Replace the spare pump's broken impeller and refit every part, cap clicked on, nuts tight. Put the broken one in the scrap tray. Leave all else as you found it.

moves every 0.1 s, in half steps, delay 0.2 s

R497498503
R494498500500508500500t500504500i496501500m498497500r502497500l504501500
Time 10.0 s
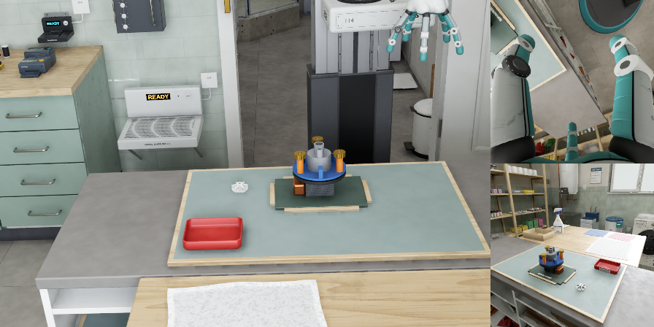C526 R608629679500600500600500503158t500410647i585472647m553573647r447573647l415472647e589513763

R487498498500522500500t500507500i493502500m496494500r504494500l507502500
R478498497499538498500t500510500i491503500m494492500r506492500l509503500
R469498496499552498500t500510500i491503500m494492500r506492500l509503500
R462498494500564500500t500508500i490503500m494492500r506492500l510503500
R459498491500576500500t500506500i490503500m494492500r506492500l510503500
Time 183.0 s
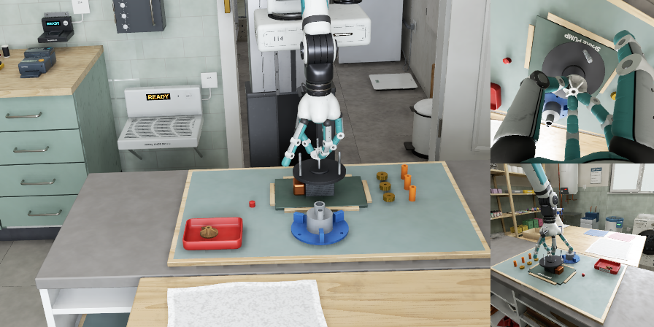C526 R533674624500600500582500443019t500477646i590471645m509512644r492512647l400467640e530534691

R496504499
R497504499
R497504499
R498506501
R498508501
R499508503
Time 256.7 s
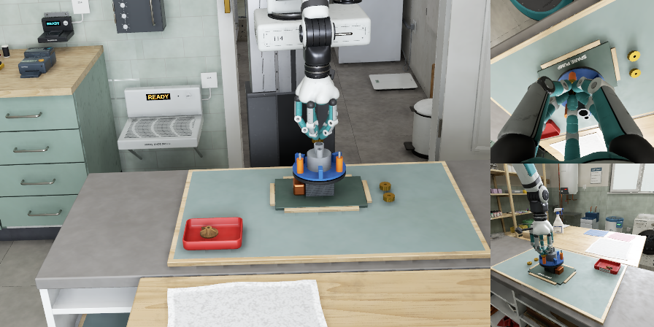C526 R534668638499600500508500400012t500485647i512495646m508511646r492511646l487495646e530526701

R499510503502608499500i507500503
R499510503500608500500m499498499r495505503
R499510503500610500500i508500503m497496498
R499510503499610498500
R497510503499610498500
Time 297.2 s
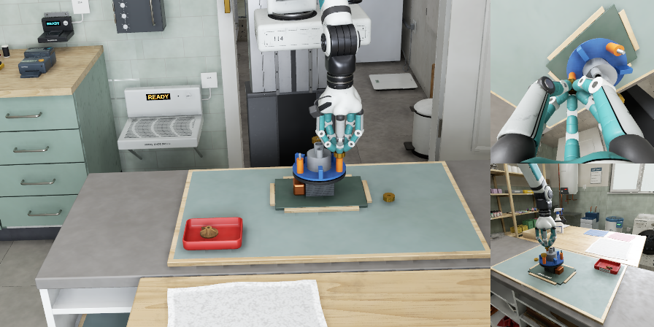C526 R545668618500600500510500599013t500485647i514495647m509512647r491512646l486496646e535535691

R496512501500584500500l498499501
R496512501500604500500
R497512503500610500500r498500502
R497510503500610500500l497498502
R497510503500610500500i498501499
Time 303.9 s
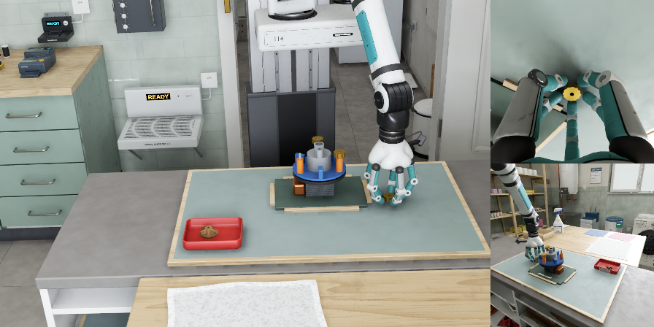C526 R574700612500600500463500407035t500474647i525492646m515521646r485521647l475492646e553561677

Rt500505500i495501500m497496500r503495500l504502500
Rt500505500i495501500m497496500r503495500l504501500
Rt500500499i499500500m497496500r501499499l504501500
Rt500503499i497501499m499498499r503496498l502500499
Rt500507497i493503496m496494496r506492495l506502497
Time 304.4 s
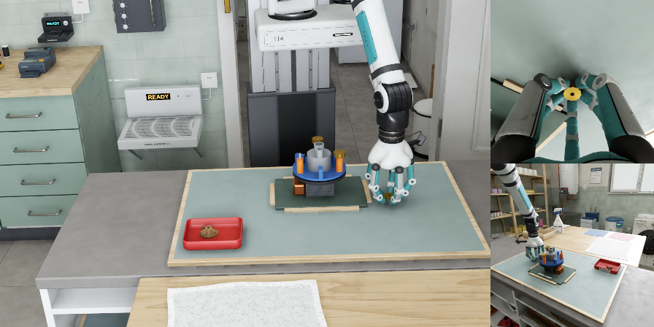C526 R574700612500600500463500407024t500480648i520493647m512517647r488516648l480494647e553561677

Rt500510495i488504493m493491493r508489493l510503494
Rt500511495i487504493m492489493r509488493l512504494
R498488501500496500500m493490494l511504494
R498474501500490500500
R496452501499474498500
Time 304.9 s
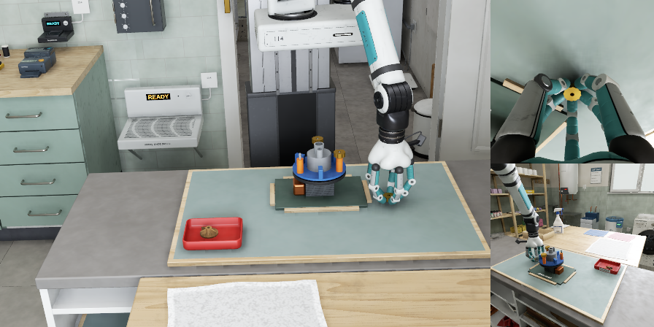C526 R574700612500600500464500407022t500481647i519494646m511516646r489515647l481494646e553561677

R494434502499452498500
R485412505500430500500
R472396506501410502500
R454396508500402500500
R436410510502404499500
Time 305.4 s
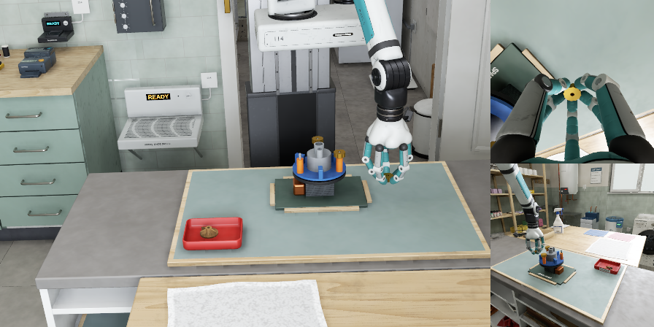C526 R572684612500600499505499400022t500481647i519494646m511516646r489515647l481494646e551551681

R421430511503408501500
R410454510501410502500
R403472513500412500500t500510495i489504494m494489494r508488492
R399486514500414500500
R399494514500414500500
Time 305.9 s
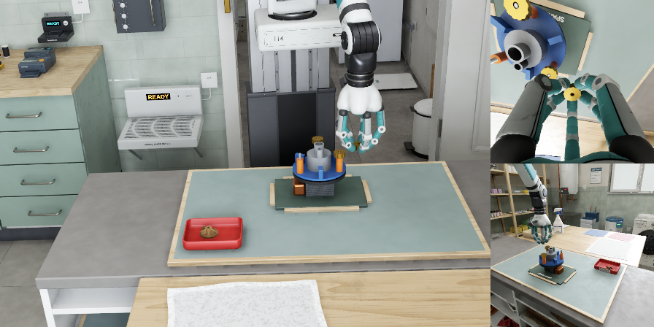C526 R556666614500600500574500433022t500481647i519494646m511516646r489515647l481494646e540536690

R403498515501416502500
R405498514501420502500
R419502511498430501500
R441510508500446500500
R466510506501466502500
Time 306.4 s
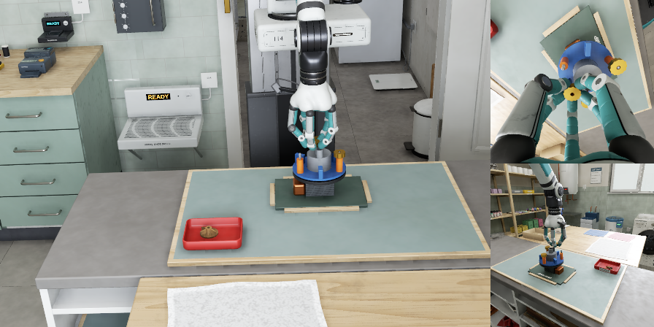C526 R528665618500600500600500510022t500481647i519494646m511516646r489515647l482494646e528533693

R486504503
R497500503
R499498504500500500500
hold
hold
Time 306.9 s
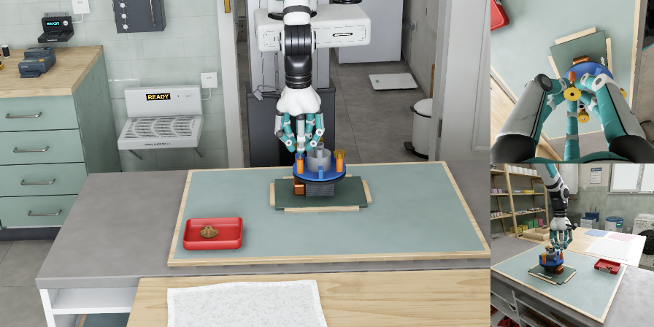C526 R522667619500600500595500530022t500481647i519494646m511516646r489515647l482494646e525533692

R500502500
R500506500
R498510501
R498508501
R499508503
R499508503
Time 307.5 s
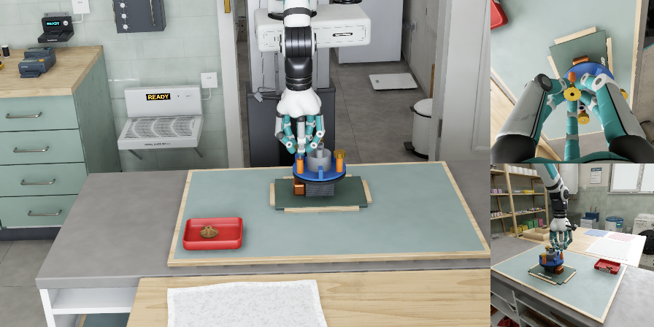C526 R522668619500600500595500530022t500481647i519494646m511516646r489515647l482494646e525534692

hold
hold
hold
R499502503
R499506503
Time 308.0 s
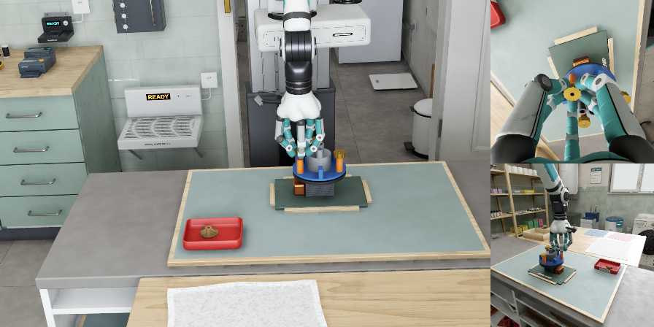C526 R522670618500600500595500530022t500481647i519494646m511516646r489515647l482494646e525535691

R499508503
R499506503
hold
R499500503
hold
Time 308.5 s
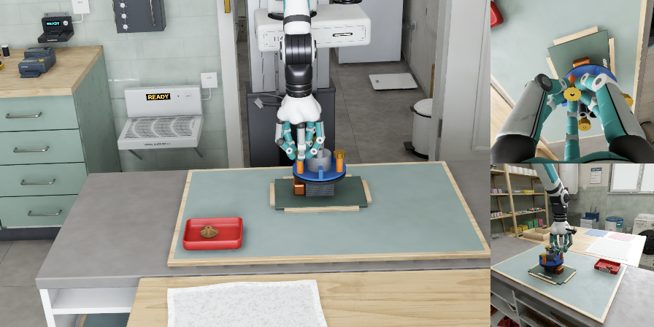C526 R522672619500600500595500530022t500481647i519494646m511516646r489515647l482494646e525536690

hold
Rt500505498i494502498m497494497r504494497l505502498
Rt500501500i499500500m500499500r500499500l501500500
Rt500499500i501500500m500501500r500501500l499500500
Rm500501500r500501500
Rt500499499i501500499m501501499r500501499l499500499
Rr499501500
Rt500496500i504499500m503503500r497503500l496499500
Rt500496500m502503500
Ri502499500m501502500
Rl499499500
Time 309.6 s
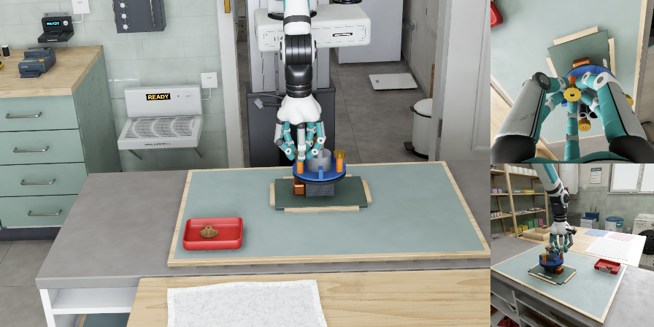C526 R522672619500600500595500530028t500478647i522493646m513518646r487518647l479494646e525536690

R498494501i499500500r500501499
R498486501r500500499
R499480503t500501499
R499478503
R499482503500480500500
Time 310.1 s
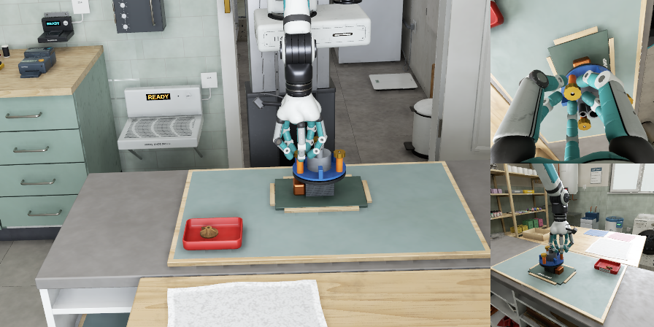C526 R522671618500600500595500530033t500475647i523492646m514520646r486520647l476492646e525535690

R499488503500444500500
R499492503500420500500
R498494501499412498500
R498494501499410498500
R499492503500410500500
